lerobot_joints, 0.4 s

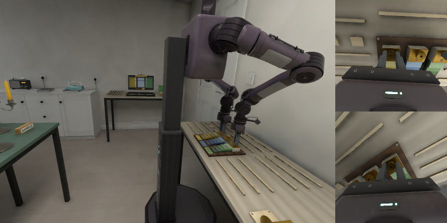R joints 70 21 -123 104 -54 -28 -163, 287 -77 62, 0 -1 -100, -46 -89 0, 25. L joints 47 34 -95 104 -67 -41 150, 286 93 62, 0 0 -100, -4 -100 0, 23. Torso joints 885. Base. Camera -266 -824 478, 16 95 -28, 99 -15 4
{"right_j1.pos": 69.9, "right_j2.pos": 21.3, "right_j3.pos": -123.3, "right_j4.pos": 104.1, "right_j5.pos": -54.2, "right_j6.pos": -27.8, "right_j7.pos": -163.1, "right_grip.pos": 23, "left_j1.pos": 47.0, "left_j2.pos": 33.9, "left_j3.pos": -95.2, "left_j4.pos": 103.8, "left_j5.pos": -66.6, "left_j6.pos": -41.2, "left_j7.pos": 150.1, "left_grip.pos": 21, "t1.pos": 884.5, "forward.pos": 0.0, "left.pos": 0.0, "turn_left.pos": 0.0}

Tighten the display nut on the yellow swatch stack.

{"right_j1.pos": 60.6, "right_j2.pos": 26.5, "right_j3.pos": -112.0, "right_j4.pos": 102.9, "right_j5.pos": -59.8, "right_j6.pos": -33.4, "right_j7.pos": -116.1, "right_grip.pos": 14, "left_j1.pos": 55.8, "left_j2.pos": 32.1, "left_j3.pos": -105.9, "left_j4.pos": 104.4, "left_j5.pos": -61.8, "left_j6.pos": -36.2, "left_j7.pos": 100.9, "left_grip.pos": 12, "t1.pos": 884.5, "forward.pos": 0.1, "left.pos": 0.1, "turn_left.pos": 0.0}
